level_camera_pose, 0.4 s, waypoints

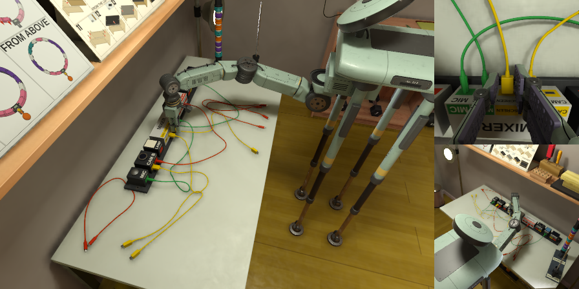R -199 914 963, 0 100 3, -23 3 -97, 23. Base. Camera 984, 0 73 68, 100 1 0
R450728491500600503477503403023 B500500500

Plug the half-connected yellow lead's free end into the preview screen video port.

R465718485500600498499498400036 B501500500
